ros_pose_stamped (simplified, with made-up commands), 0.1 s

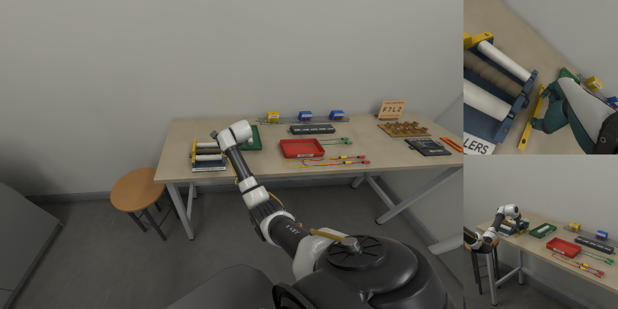R 600 -363 873, 0 0 -100, 91 -42 -1, 29, tips 14 16 124, 15 76 125, 6 45 63, -11 43 56, -22 42 51. Base. Head -30 42. Camera 86 -46 1440, 61 -37 -70, -50 -87 2
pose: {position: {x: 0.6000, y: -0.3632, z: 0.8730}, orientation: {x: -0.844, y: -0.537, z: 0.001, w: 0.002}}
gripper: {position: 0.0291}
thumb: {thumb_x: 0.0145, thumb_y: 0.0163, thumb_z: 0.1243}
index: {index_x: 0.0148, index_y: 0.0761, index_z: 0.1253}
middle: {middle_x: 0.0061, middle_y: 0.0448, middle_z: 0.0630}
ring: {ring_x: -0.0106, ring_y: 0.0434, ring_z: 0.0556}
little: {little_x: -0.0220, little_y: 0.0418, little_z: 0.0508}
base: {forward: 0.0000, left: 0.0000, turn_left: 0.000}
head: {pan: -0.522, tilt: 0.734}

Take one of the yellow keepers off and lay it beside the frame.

pose: {position: {x: 0.6000, y: -0.3636, z: 0.8720}, orientation: {x: -0.844, y: -0.537, z: 0.001, w: 0.003}}
gripper: {position: 0.0271}
thumb: {thumb_x: 0.0145, thumb_y: 0.0153, thumb_z: 0.1243}
index: {index_x: 0.0148, index_y: 0.0771, index_z: 0.1253}
middle: {middle_x: 0.0061, middle_y: 0.0441, middle_z: 0.0635}
ring: {ring_x: -0.0108, ring_y: 0.0437, ring_z: 0.0554}
little: {little_x: -0.0216, little_y: 0.0417, little_z: 0.0511}
base: {forward: 0.0001, left: -0.0002, turn_left: 0.000}
